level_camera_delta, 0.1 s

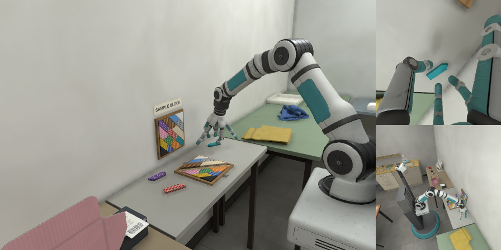R 121 486 1210, -14 96 23, -36 -27 89, 48, tips 0 -32 147, 112 -37 129, 18 26 147, -19 26 147, -109 -35 133. Base. Camera 542, -1 32 95, 100 4 0

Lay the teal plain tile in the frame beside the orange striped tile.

R500508525486498491499t500500500i500500500m500499500r500500500l496499496 B500500500
